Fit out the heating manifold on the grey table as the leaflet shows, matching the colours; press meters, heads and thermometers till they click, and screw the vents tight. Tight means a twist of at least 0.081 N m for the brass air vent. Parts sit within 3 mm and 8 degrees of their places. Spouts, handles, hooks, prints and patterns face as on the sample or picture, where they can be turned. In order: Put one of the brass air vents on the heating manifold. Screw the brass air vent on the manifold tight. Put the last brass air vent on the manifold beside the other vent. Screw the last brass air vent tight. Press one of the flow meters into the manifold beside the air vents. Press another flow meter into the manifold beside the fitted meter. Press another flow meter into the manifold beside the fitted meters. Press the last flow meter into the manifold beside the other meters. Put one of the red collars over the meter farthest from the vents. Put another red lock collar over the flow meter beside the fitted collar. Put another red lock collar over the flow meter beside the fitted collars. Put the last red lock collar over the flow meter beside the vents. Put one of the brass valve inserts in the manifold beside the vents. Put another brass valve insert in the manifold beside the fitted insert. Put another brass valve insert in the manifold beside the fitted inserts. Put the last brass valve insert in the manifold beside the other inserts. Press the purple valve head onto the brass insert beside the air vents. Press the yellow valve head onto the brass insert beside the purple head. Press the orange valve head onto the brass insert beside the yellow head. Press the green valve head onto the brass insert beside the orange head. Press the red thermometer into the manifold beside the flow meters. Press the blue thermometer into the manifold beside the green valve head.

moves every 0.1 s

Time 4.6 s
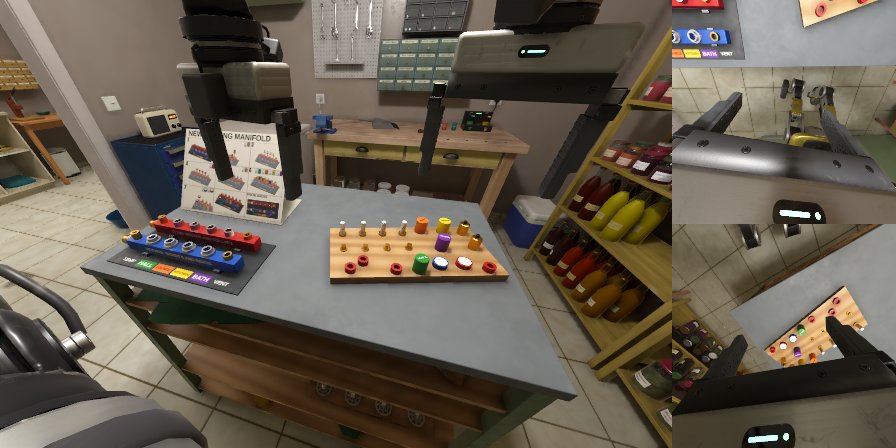C535 R540526308500600500413500549110e578484248 L473531317500600500587500451110e406487292 E529534

hold
B500500502
B500500506
B500500512
B500500518
B500500524
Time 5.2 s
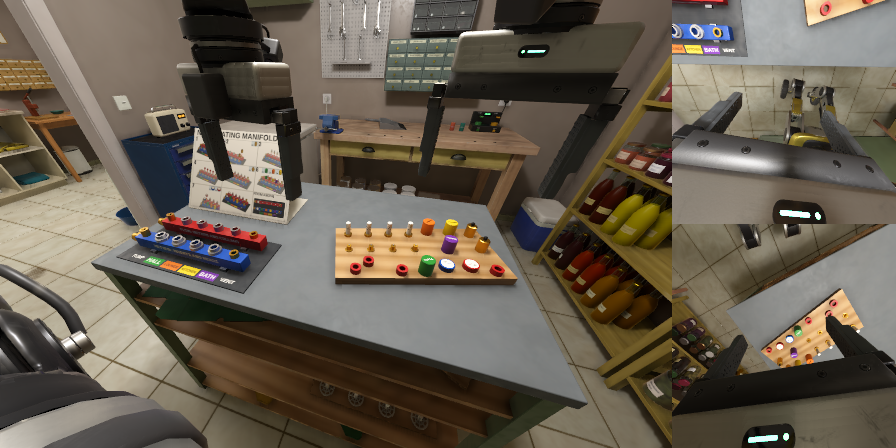C535 R539526308500600500413500549110e577484249 L473531317500600500587500451110e405487292 E529534

B500500530
R499500500 L499500500 B500500536
B500500541
B500500546
B500500551
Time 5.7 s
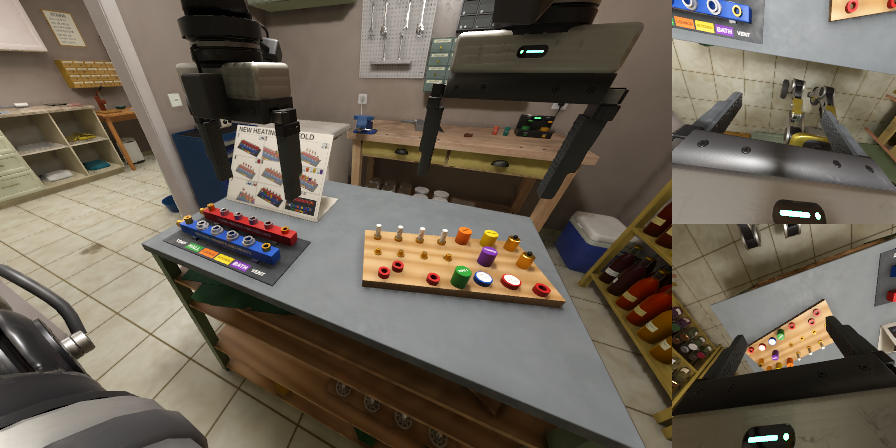C535 R539526308500600500413500549110e577484248 L473531317500600500587500451110e406487292 E529534

B500500556
B500500561
B500500565
B500500568
B500500571
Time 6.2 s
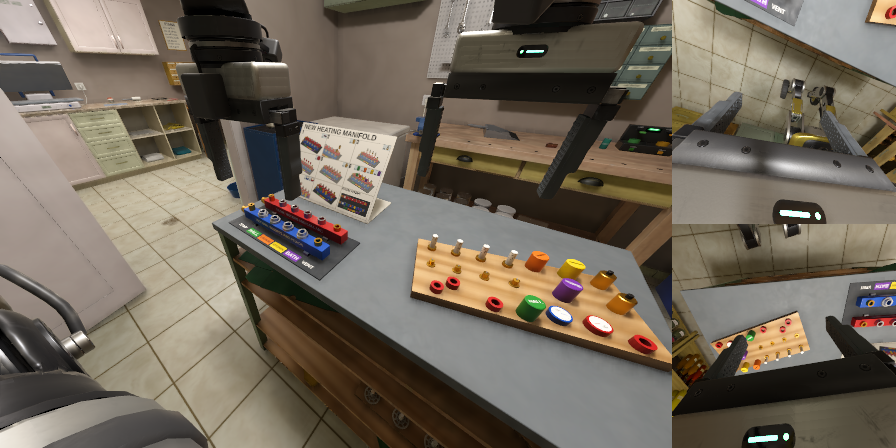C535 R539526308500600500413500549110e577484248 L473531317500600500587500451110e406487292 E529534

B500500575
R499500501 L499500500 B500500578
B500500580
B500500582
B500500583
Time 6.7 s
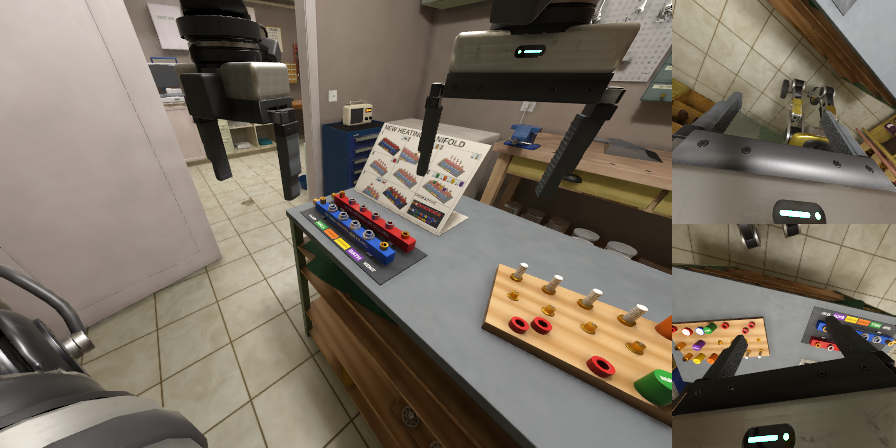C535 R539526308500600500413500549110e577484248 L473532317500600500587500451110e406487292 E529534

B500500584
B500500585
B500500585
B500500584
B500500584
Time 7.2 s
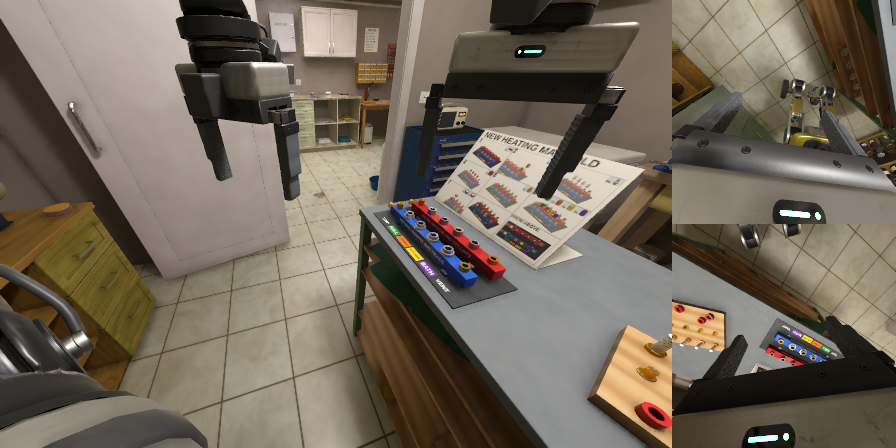C535 R539526308500600500413500549110e576484251 L473532317500600500587500451110e403487289 E529534

B500500583
B500500581
B500500579
B500500577
B500500574
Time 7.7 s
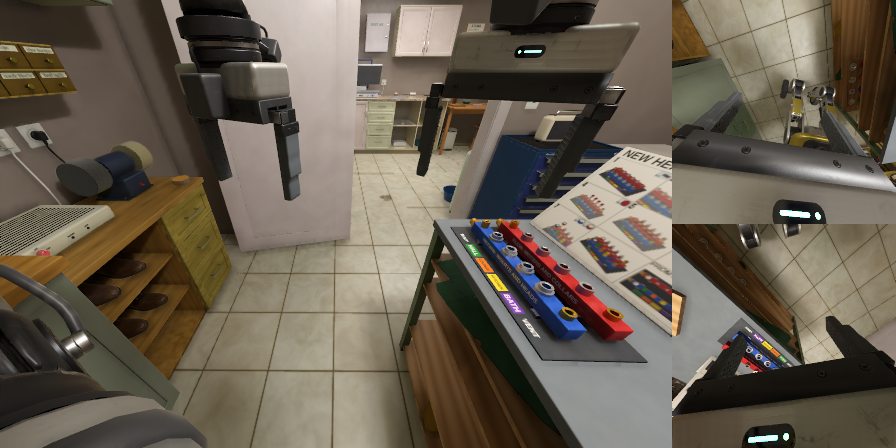C535 R539526308500600500413500549110e577484248 L473532317500600500587500451110e406487292 E529534

B500500570
B500500567
B500500563
B500500559
R501500499 B500500555
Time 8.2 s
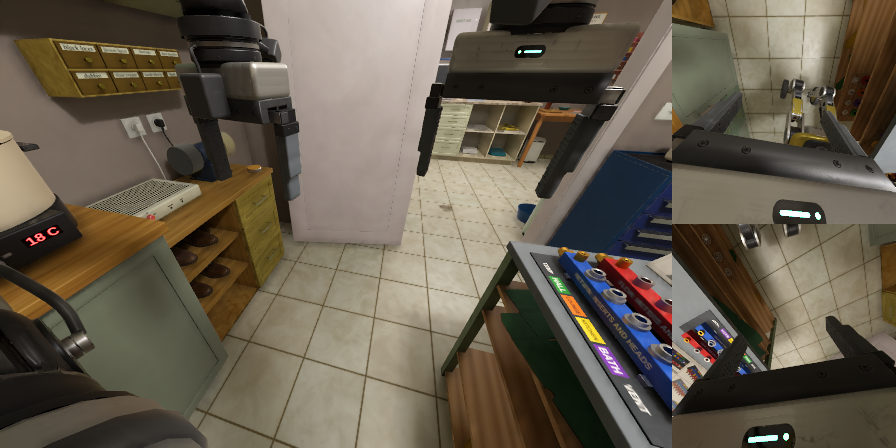C535 R539526308500600500413500549110e577484250 L473531317500600500587500451110e404487290 E529534

B500500550
L501500500 B500500544
B500500539
B500500534
B500500528
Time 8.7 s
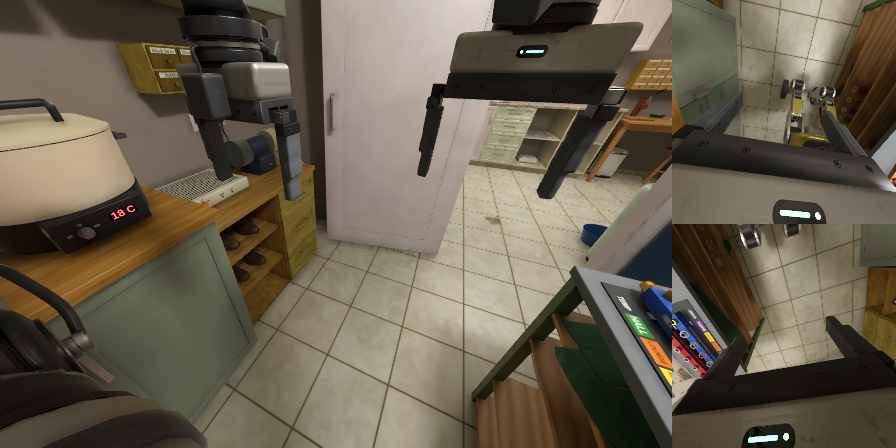C535 R539526308500600500413500549110e577484249 L473532317500600500587500451110e405487291 E529534

B500500522
R501500500 B500500516
L501500500 B500500510
B500500505
B506500501
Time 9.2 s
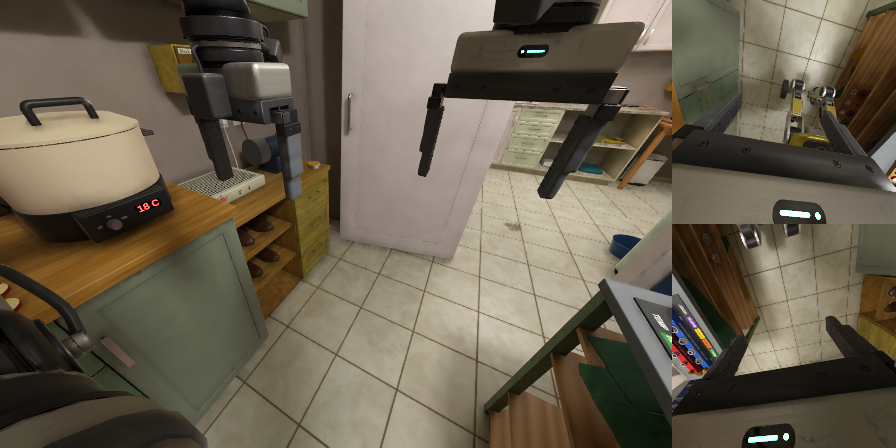C535 R539526308500600500413500549110e578484248 L473532317500600500587500451110e406487292 E529534

B518500500
B532500500
B543500500
B552500500
B559500501
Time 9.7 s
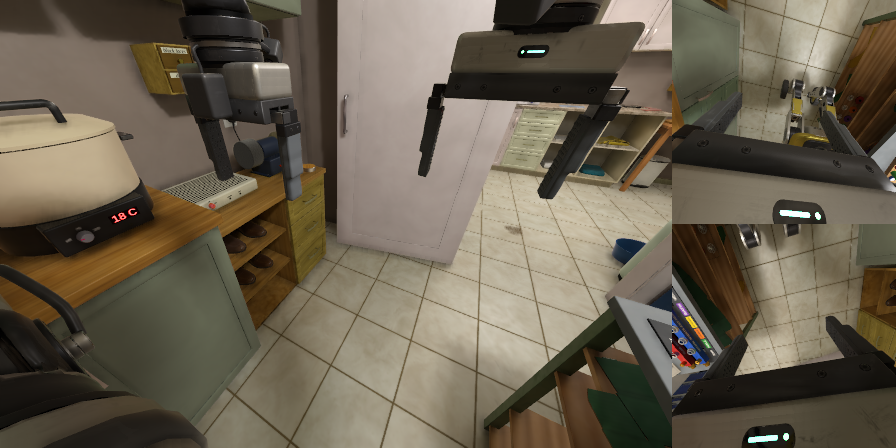C535 R539526308500600500413500549110e579484251 L473531317500600500587500451110e408487295 E529534

B562500501
B561500501
B557500500
B551500500
B541500500
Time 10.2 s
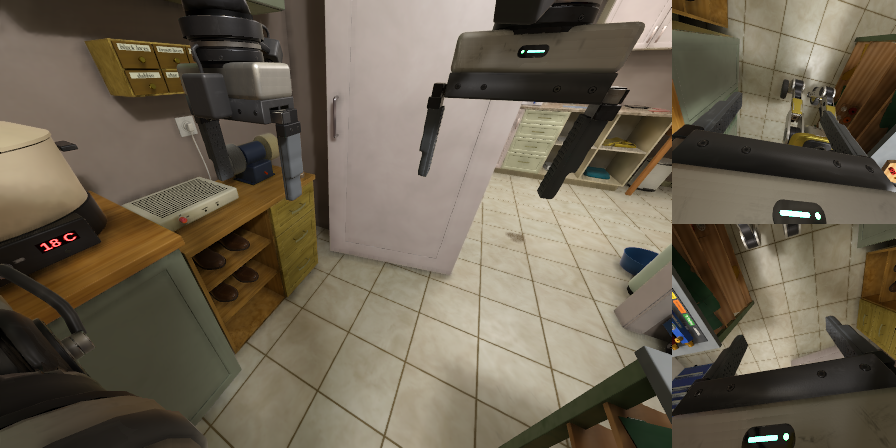C535 R539526308500600500413500549110e579484250 L473532317500600500587500451110e407487294 E529534

B529500501
B516500501
B505500498
B499500489
B499500476
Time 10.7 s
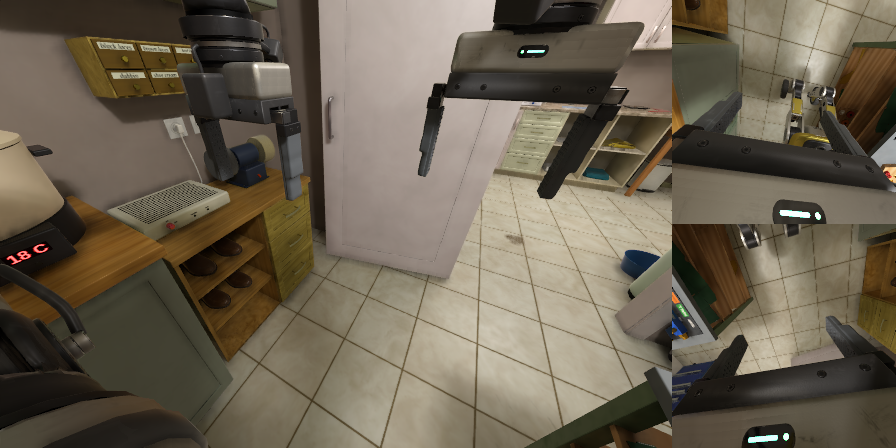C535 R539526308500600500413500549110e578484248 L473532317500600500587500451110e406487292 E529534

R501500500 L501500500 B500500462
R502500500 B500500451
L501500500 B500500442
B501500434
R501500500 L501500500 B501500428
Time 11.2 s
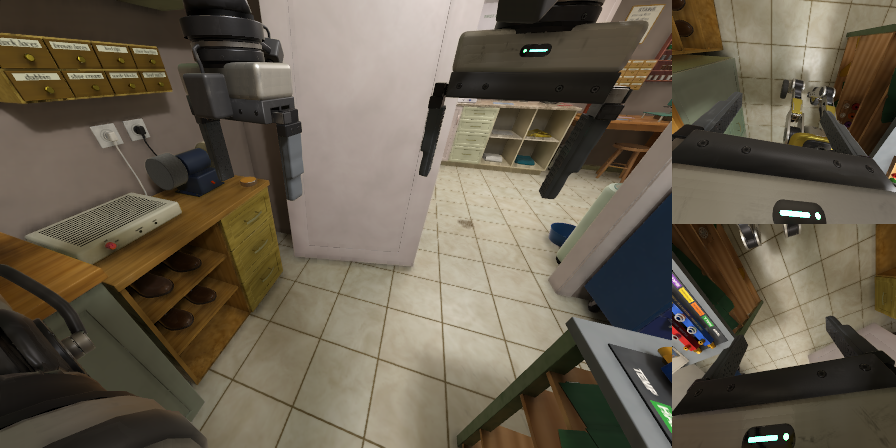C535 R540526308500600500413500549110e578484248 L473531317500600500587500451110e406486293 E529534

B500500425
B500500425
B500500428
B500500432
B500500439
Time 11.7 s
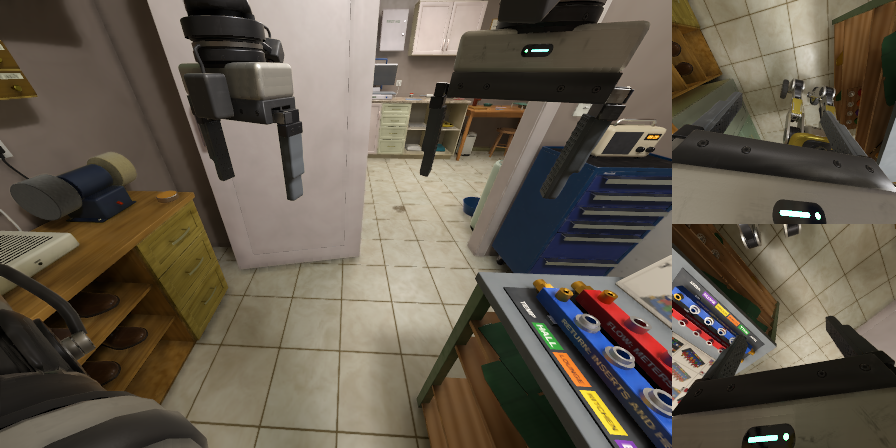C535 R540526308500600500413500549110e579484246 L473531317500600500587500451110e408486295 E529534

B500500448
R499500500 B500500458
L499500500 B500500470
B500500484
R498500501 L498500500
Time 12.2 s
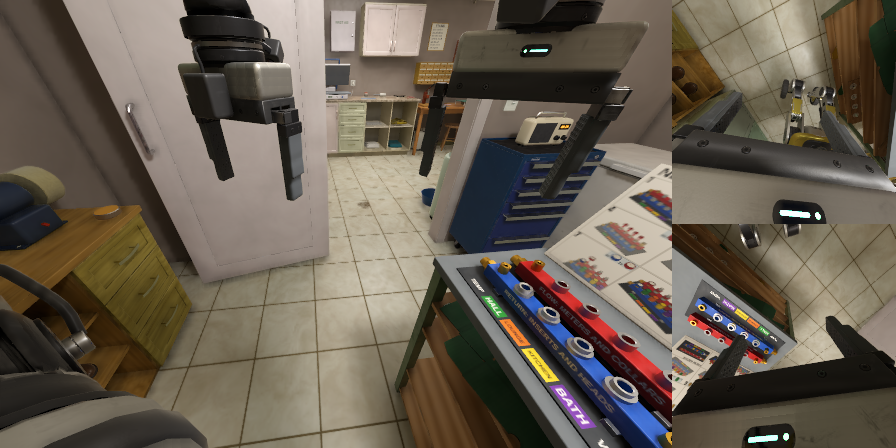C535 R540526308500600500413500549110e578484248 L473531317500600500587500451110e406486293 E529534

hold
hold
hold
hold
hold
E499500
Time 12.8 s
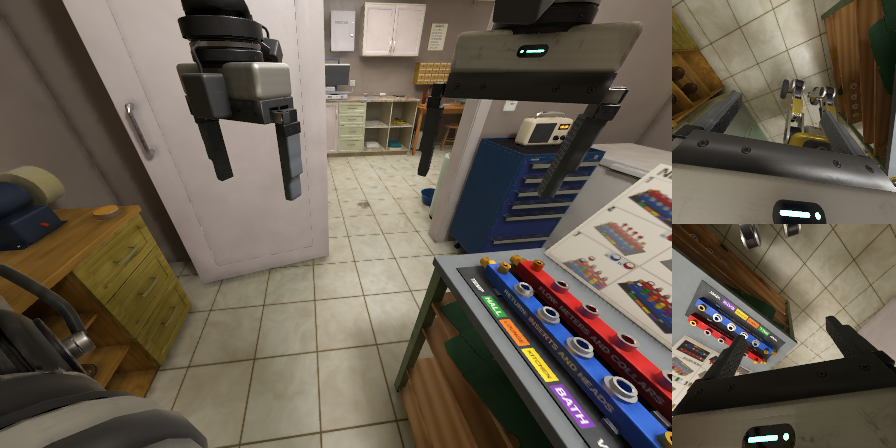C535 R539526308500600500413500549110e577484248 L473531317500600500587500451110e406487292 E529534

E488501
E466501
E437503
E406504
E379505
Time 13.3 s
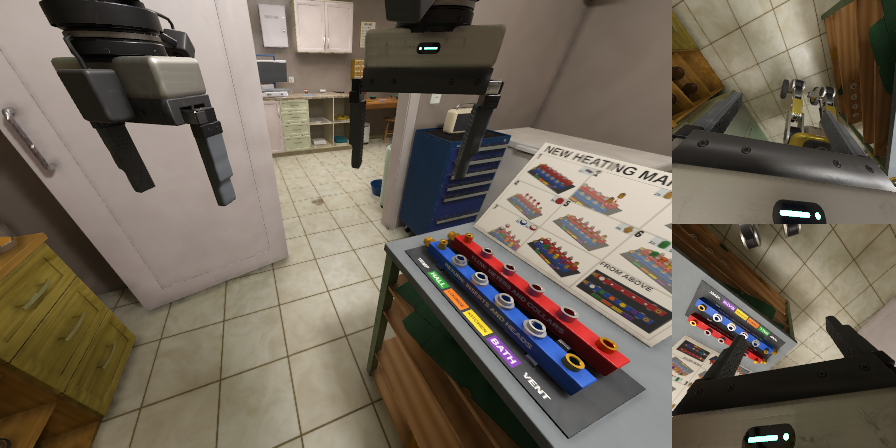C536 R520526315500600500404500529110e571484265 L453531310500600500596500472110e394486270 E516535

E358506
E345507
E340507
E343507
E354506
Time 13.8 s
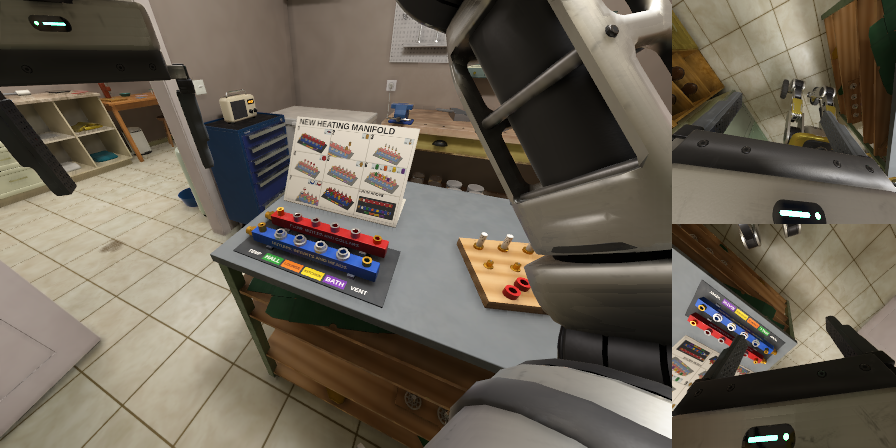C538 R449525304500600500414500450110e520483307 L407530251500600500586500551110e395486181 E469537

E373505
E399504
E431503
hold
hold
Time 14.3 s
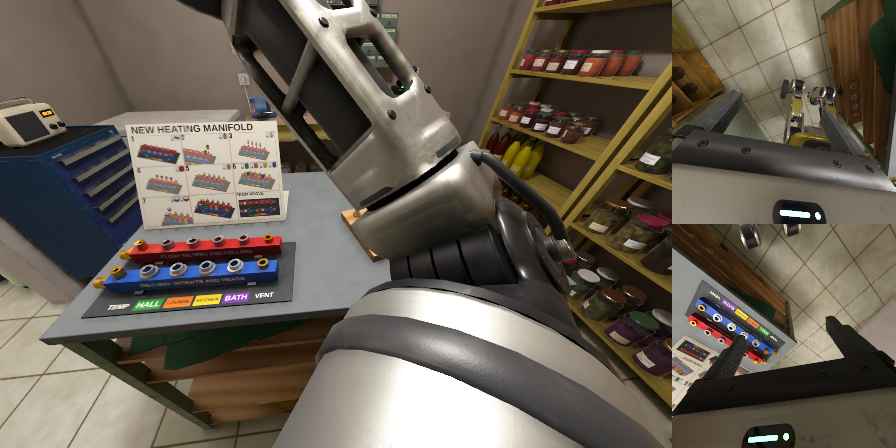C539 R417525269500600500451500413110e477482307 L408530202500600500549500587110e433485136 E439538

hold
hold
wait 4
R500500501499501500500
R500498502498503500500
R500497504496505499500
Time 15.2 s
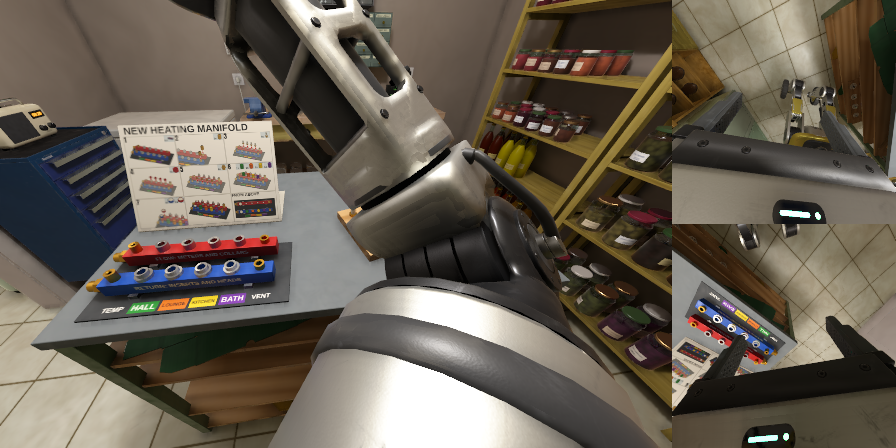C539 R417524269500600499450499413110e476483308 L408530202500600500548500588110e434485135 E438538

R500496506494507499500
R500495509492509499500e502508516
R500493512490512499500e503511520
R501492515488514498500e505512521
R501491518486516497500e507513523
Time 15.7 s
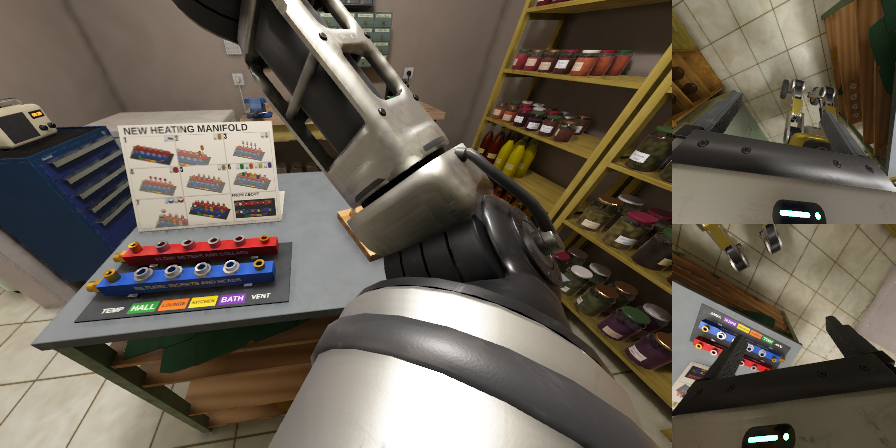C539 R417521274500598482434487426110e478487316 L408530201500600500548500588110e434485135 E438538

R501490522485518496500e509515525
R502490526484520495500e511517527
R503490530482522494500e514520529
R505490535481524493500e517522530
R507490541480526491500e520523529
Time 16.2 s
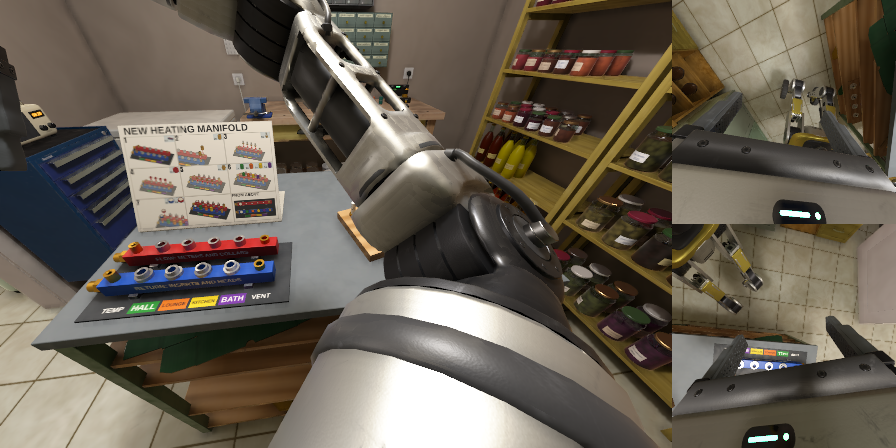C539 R418516289496588452410476464110e485497331 L408530202500600500548500588110e434485135 E438538

R509491546478527490500e522526529
R512493550477527489500e526528528
R516495555477528488500e529530527
R521496559476529486500e534528524
R526498562474529485500e537529521
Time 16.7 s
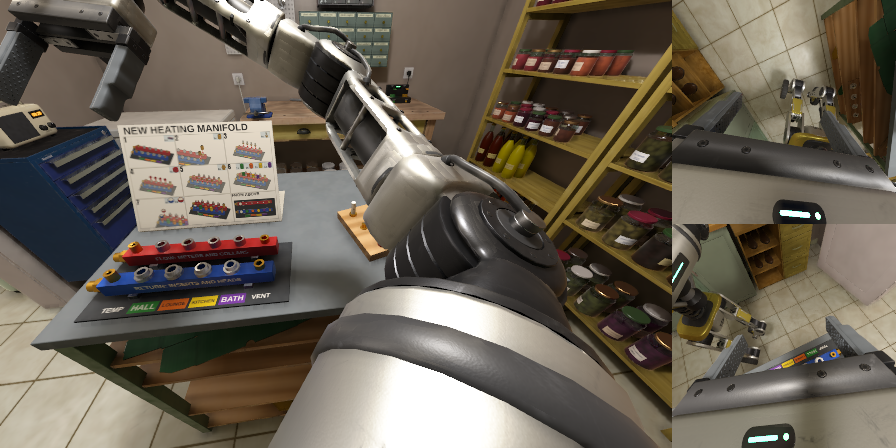C539 R425512314481565427402491517110e500512346 L408530202500600500548500588110e434485135 E438538

R532500564474528485500e541529517
R539501565473528484500e543526514
R546503566473529484500e549526509
R553506566472529484500e551524505
R560509566471529483500e551520500
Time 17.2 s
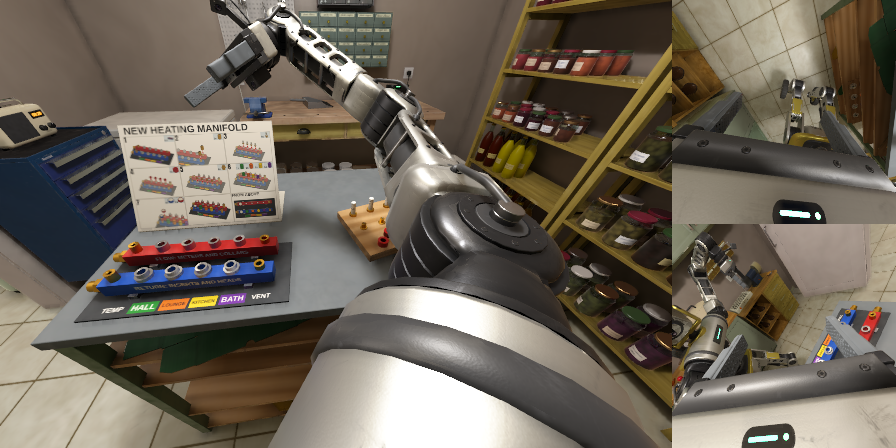C539 R450513353448531420433543561110e526527352 L408530202500600500548500588110e434485135 E438538

R566515567470530483500e552517495
R570522566471531484500e550512491
R569527561475530485500e543506489
R565530554479527487500
R561531547483526487500
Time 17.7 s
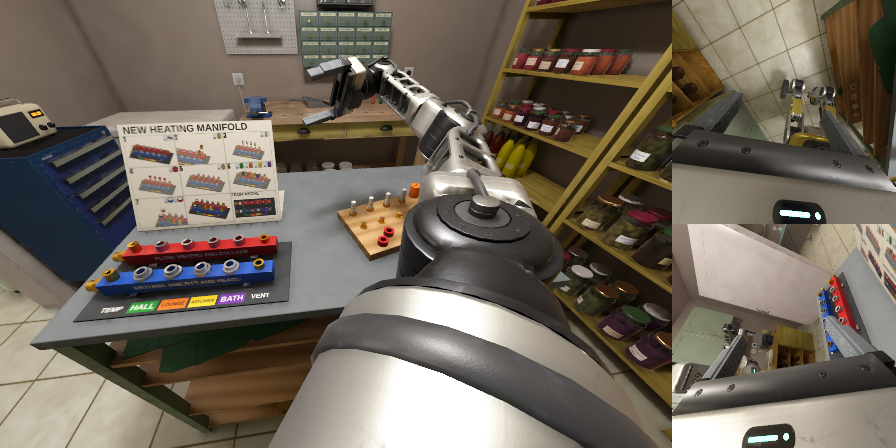C539 R483523384418516445480583553110e550532347 L408529201500600500548500588110e434485135 E438538

R560529540486525487500
R561524534489524488500e519493490
R562519529492523487500e516486491 Le499498499
R561513523494522486500e515484492
R565509520496522483500e513482490
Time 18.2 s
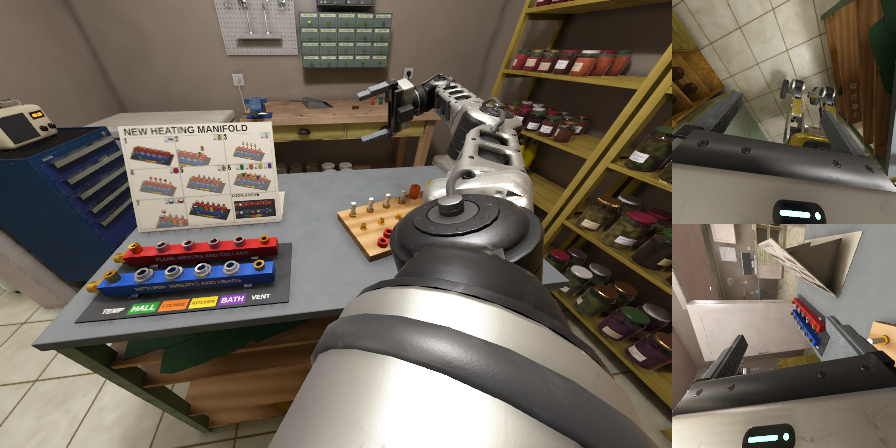C539 R515537403406526479518593532110e560529342 L408530202500600500548500588110e434486135 E438538

R563503514498520482500e511480492
R553503508500515480500e506480493
R548504503501511477500
R545503498502507475500
R542502495502504473500
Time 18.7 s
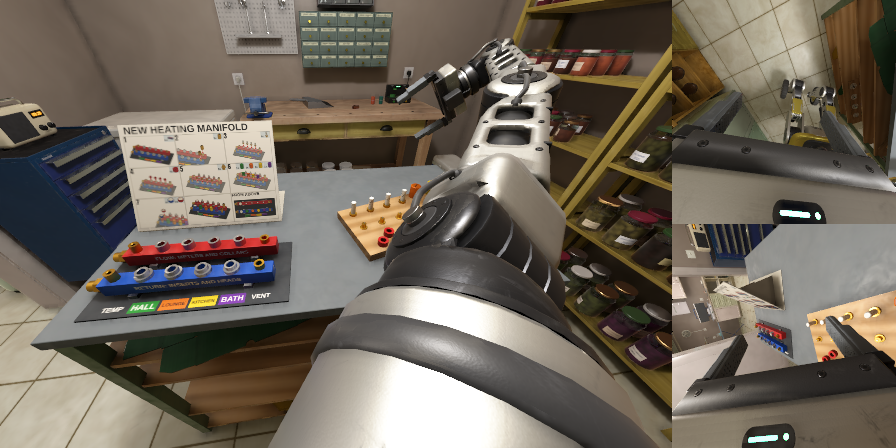C539 R549538407423564508564575519110e564517338 L408530202500600500548500588110e434485135 E438538

R539501493501501472500
R537499492500498472500
R534496492499497472500
R530493491498497474500e495484497
R527492491498496477500e497487496
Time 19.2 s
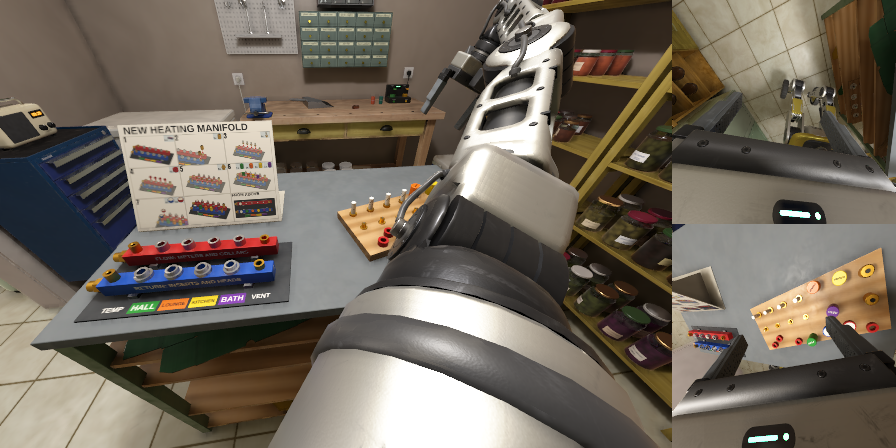C539 R569537403465593506592533520110e561506336 L408530202500600500548500588110e434485135 E438538

R523491493498496480500e495489498
R519490494498497482500e495489499
R515491494498497486500e495490499
R512492495498498489500e495493500
R508493497498498491500e496496500
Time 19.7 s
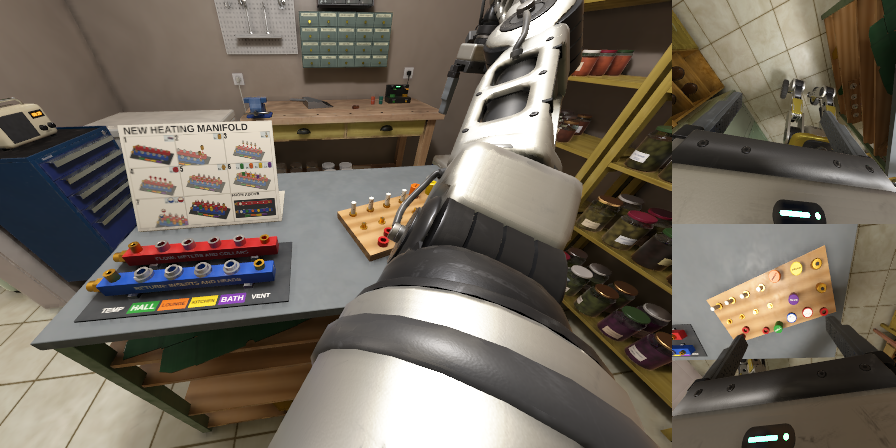C539 R579532399494600501597505526110e558501335 L408530201500600500548500588110e434485135 E438538

R505495498499499494500
hold
hold
hold
hold
R500500500
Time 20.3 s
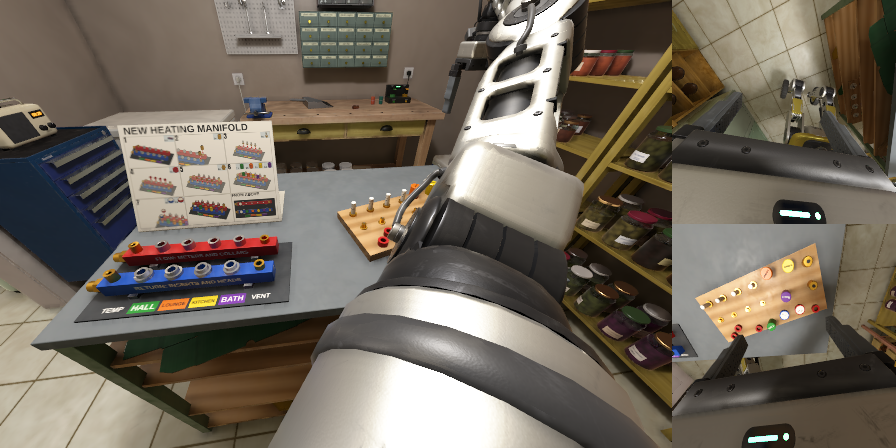C539 R580531399500600500596500526110e558500334 L408530202500600500548500588110e434485135 E438538

R501499501500500500460
R501496503501502500460
R503499505503506500460
R505510509505510501472
R507521512507513502500
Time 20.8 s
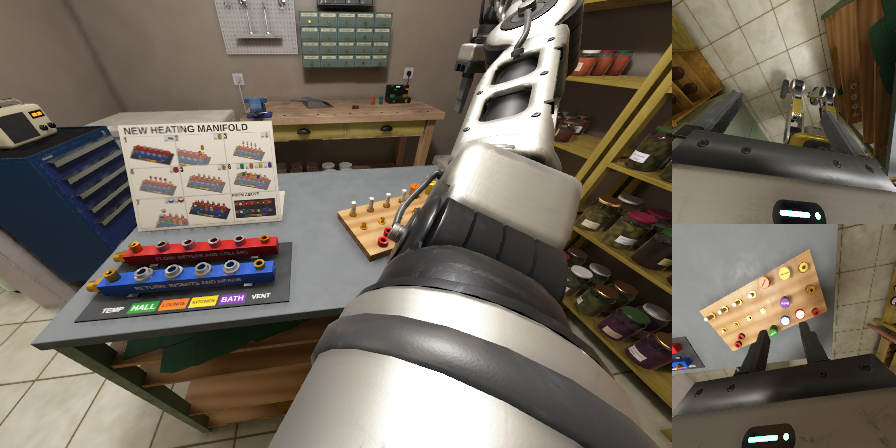C539 R581532401499600505598500518042e558501335 L408530202500600500548500588110e434485135 E438538

R510534517510517501500e529503482
R511543520512521500500
R512549521513523500500
R513550522513523499500
R514550522513524497500
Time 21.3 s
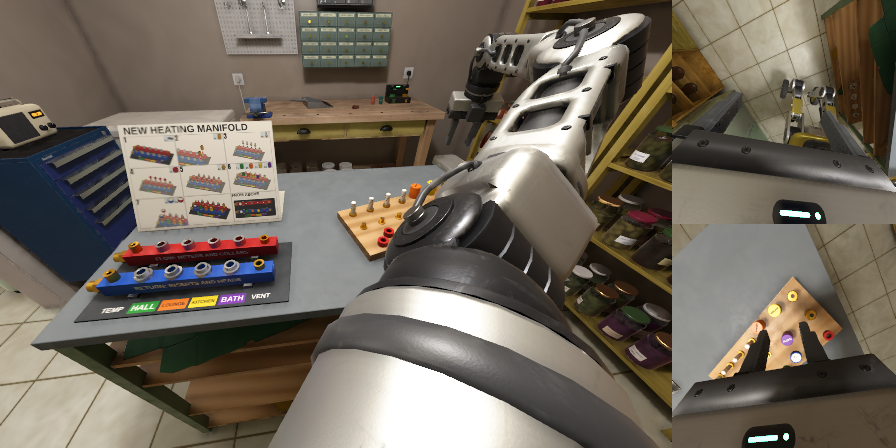C539 R588558413507596527597500475042e571506327 L408530201500600500548500588110e434485135 E438538

R514549521513524496500
R515548520512523495500
R515546519511521494500
R513541516509518494500
R511534512507515495500
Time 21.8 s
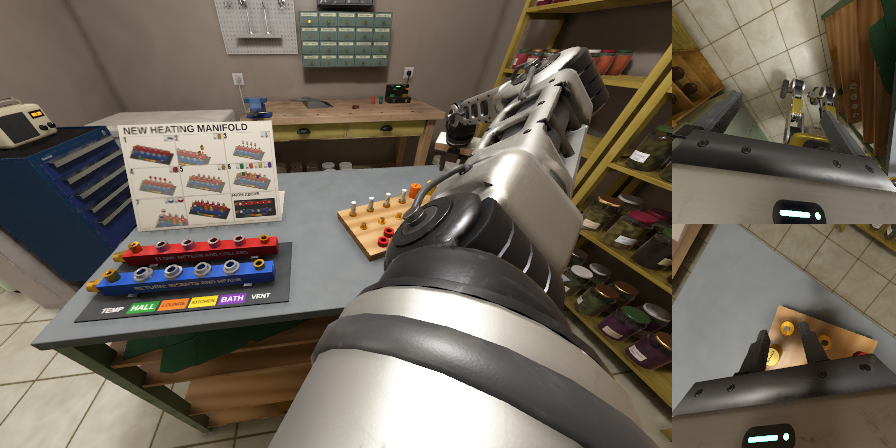C539 R595583422528588538580500441042e569513332 L408530201500600500548500588110e434485135 E438538

R508524508505510496500
R504516504502505498500
R502508502501502499500
hold
hold
hold
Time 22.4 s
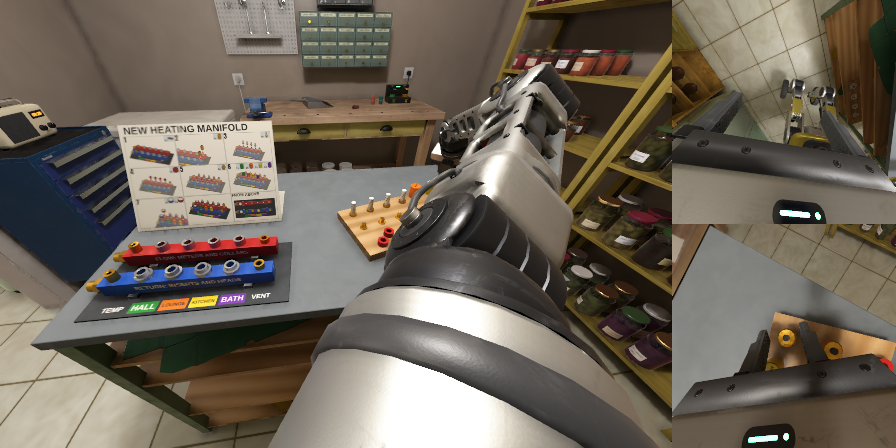C539 R597589424533586539576500435042e566517336 L408530202500600500548500588110e434485135 E438538

hold
R500496499
R500492499
R500491499
R500494499
R500497500
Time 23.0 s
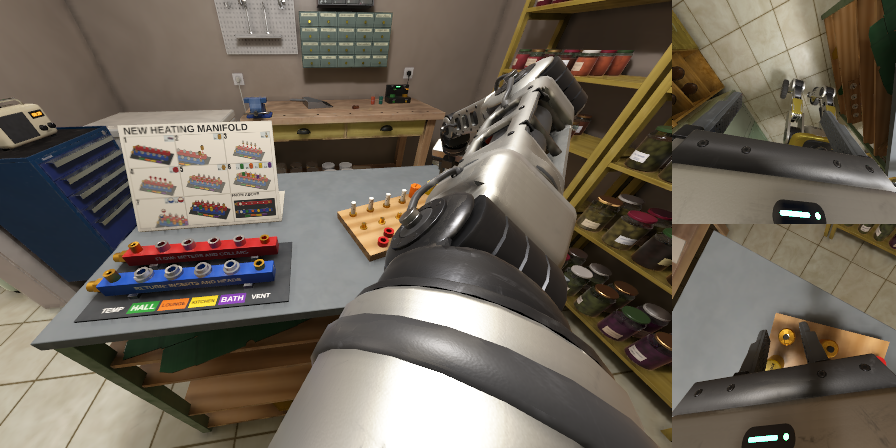C539 R597586424533586539576500435042e567515335 L408530202500600500548500588110e434485135 E438538

hold
hold
hold
hold
R500506500500501500500
R500512500
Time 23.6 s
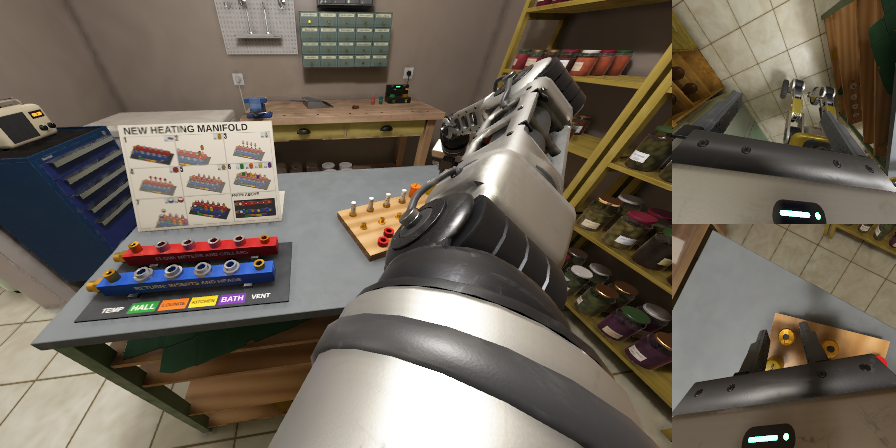C539 R597587424534586539575500434042e567515335 L408530202500600500548500588110e434485135 E438538

R500519500
R500521500
R500518500
R500512500
R500506500
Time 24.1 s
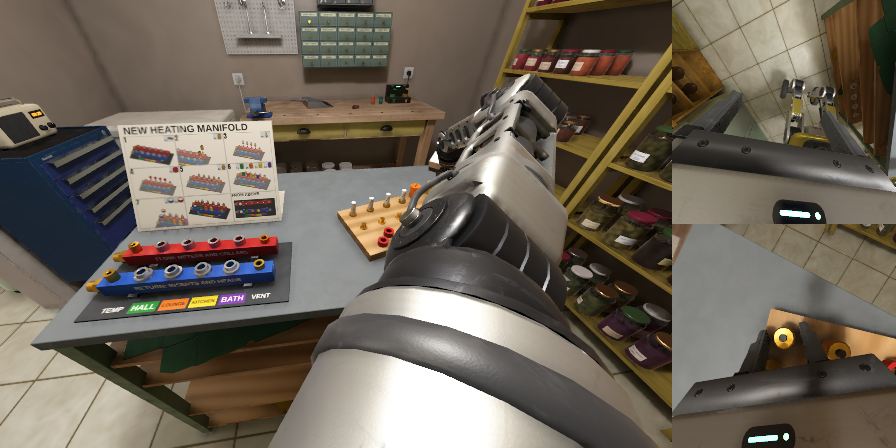C539 R597595424534586539575500434042e565520337 L408530201500600500548500588110e434485135 E438538

hold
hold
R500500500499500500480
hold
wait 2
R500498500500500500494
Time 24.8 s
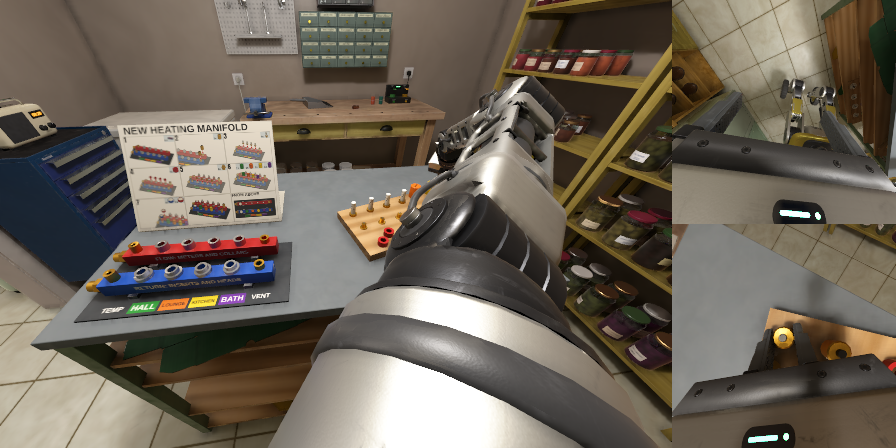C539 R597596424534586538575500434026e565521338 L408530202500600500548500588110e434485135 E438538

R500492500
R501483500
R500472500
R498466498500499500500
R487470493500496500500
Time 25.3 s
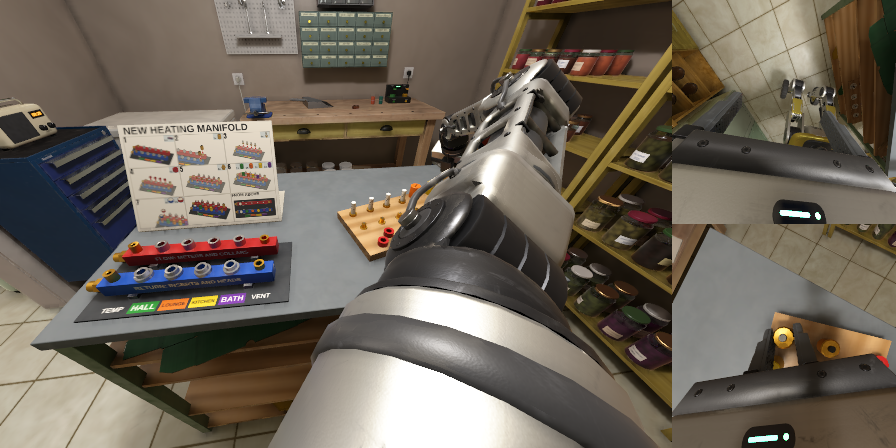C539 R597585424534586538576500435026e566515335 L408530201500600500548500588110e434485135 E438538

R475479488501494500500e508472483
R464488483500491500500
R457495479500489500500
R453499477500488500500
R451500476500487501500
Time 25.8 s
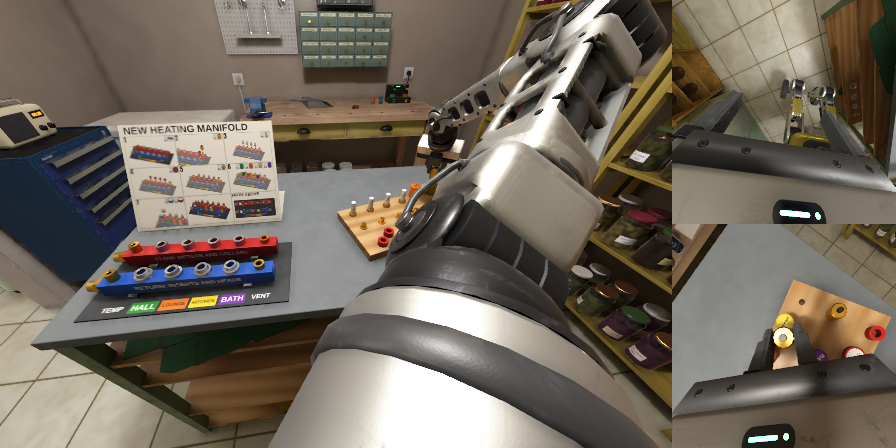C539 R577579414527585544586500449026e568499326 L408530202500600500548500588110e434485135 E438538

R451501475499487501500
R451501475499488500500e496484490
R450501476500488500500
R451500476500488501500
R451500476500487501500
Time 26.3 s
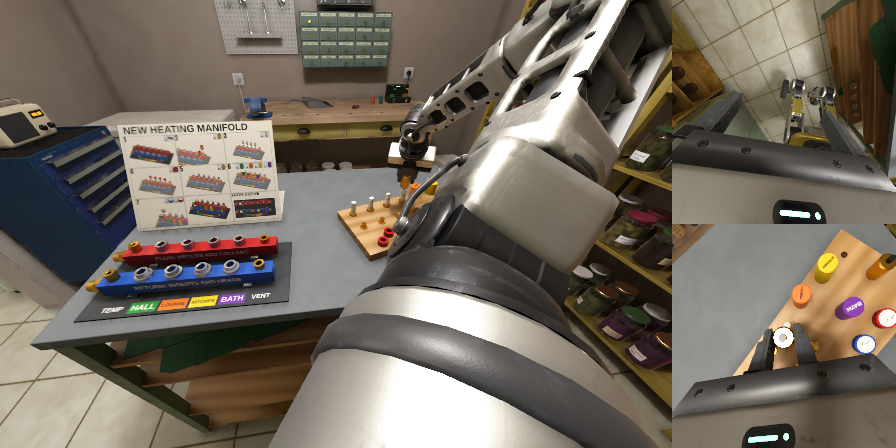C539 R550579401516586549595500470026e565489321 L408530201500600500548500588110e434485135 E438538

R451500476500487500500
R451501475499488500500
R452501475499488500500
R452500476500487500500
R451500475500487501500
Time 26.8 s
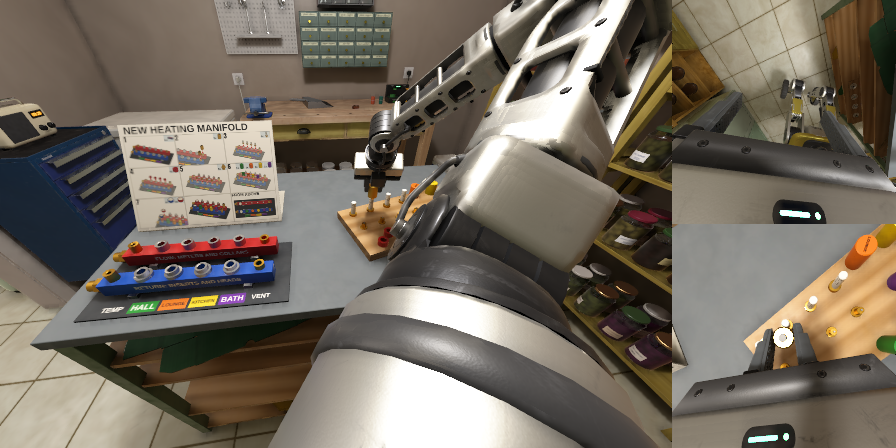C539 R526579389505586551600499491026e562487321 L408530202500600500548500588110e434485135 E438538

R451501475500488501500
R451501475500488500500
R451500475500487500500
R451500475500487500500e488510518
R451500475499488501500e485513520
